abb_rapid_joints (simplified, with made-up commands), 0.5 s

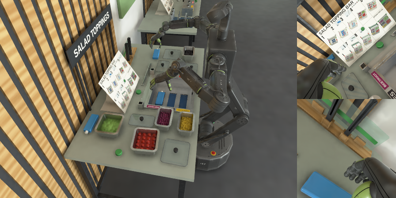R joints 67 67 -72 81 76 -53 12, 552 -433 931, -7 0 -100, 100 7 -7, 64, tips 15 7 125, 21 86 126, 4 87 126, -13 87 122, -28 88 109. L joints 87 95 -67 134 84 -73 33, 363 337 1099, 1 0 -100, -99 14 -1, 96, tips 15 12 123, 21 -106 124, 4 -106 125, -13 -107 122, -28 -104 102. Torso joints 450. Base. Camera 172 1399 2019, 19 -70 -68, -98 -21 -5
T_ROB_R: MoveAbsJ [67.0,66.8,-71.6,81.3,75.8,-53.4,11.8], v10, fine, tool0;
T_ROB_R: g_MoveTo 63.7;
T_ROB_R: Set_thumb [14.9,7.4,124.7];
T_ROB_R: Set_index [20.8,85.7,125.7];
T_ROB_R: Set_middle [4.4,86.5,125.6];
T_ROB_R: Set_ring [-12.8,86.6,122.0];
T_ROB_R: Set_little [-27.5,88.4,109.0];
T_ROB_L: MoveAbsJ [87.2,94.5,-66.8,133.7,84.2,-73.0,33.4], v10, fine, tool0;
T_ROB_L: g_MoveTo 96.0;
T_ROB_L: Set_thumb [15.0,12.0,123.1];
T_ROB_L: Set_index [21.1,-105.7,124.2];
T_ROB_L: Set_middle [4.0,-106.2,125.3];
T_ROB_L: Set_ring [-12.6,-106.9,121.5];
T_ROB_L: Set_little [-28.2,-104.4,102.2];
Set_torso [449.6];
Set_base [0.0,0.0,0.0];

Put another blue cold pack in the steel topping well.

T_ROB_R: MoveAbsJ [64.5,66.4,-72.2,81.0,74.7,-50.9,12.4], v50, fine, tool0;
T_ROB_R: g_MoveTo 72.0;
T_ROB_R: Set_thumb [14.9,3.4,124.7];
T_ROB_R: Set_index [20.8,90.7,125.7];
T_ROB_R: Set_middle [4.4,90.5,125.6];
T_ROB_R: Set_ring [-12.8,90.6,122.0];
T_ROB_R: Set_little [-27.5,90.4,109.0];
Set_base [0.0,0.1,0.0];
